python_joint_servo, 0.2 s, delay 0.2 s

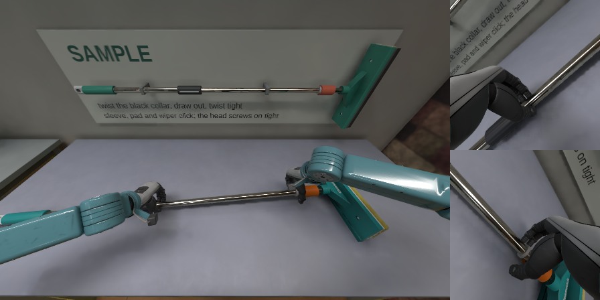R joints 77 55 -83 117 49 -80 55, 474 -256 54, -22 -20 -96, 97 8 -24, 53, tips 15 13 124, 21 80 125, 4 81 125. L joints 47 63 -65 135 20 -71 76, 438 227 43, 9 -7 -99, -100 -3 -8, 19, tips 15 -30 125, 21 -64 126, 4 -64 126. Torso joints 269. Base. Head 0 41. Camera 168 0 532, 75 0 -66, 0 -100 0
right.servo_j([1.339, 0.961, -1.441, 2.035, 0.857, -1.400, 0.957])
right.gripper.move(0.053)
right.move_thumb(0.015, 0.013, 0.124)
right.move_index(0.021, 0.080, 0.125)
right.move_middle(0.004, 0.081, 0.125)
left.servo_j([0.813, 1.105, -1.130, 2.348, 0.342, -1.243, 1.331])
left.gripper.move(0.019)
left.move_thumb(0.015, -0.030, 0.125)
left.move_index(0.021, -0.064, 0.126)
left.move_middle(0.004, -0.064, 0.126)
torso.move(0.269)
base.move(0.000, 0.000, 0.000)
head.move(0.001, 0.720)

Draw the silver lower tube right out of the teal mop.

right.servo_j([1.341, 1.039, -1.402, 2.004, 0.936, -1.329, 0.887])
right.gripper.move(0.052)
right.move_index(0.021, 0.081, 0.125)
left.gripper.move(0.015)
left.move_thumb(0.015, -0.033, 0.124)
left.move_index(0.021, -0.062, 0.125)
left.move_middle(0.004, -0.064, 0.125)
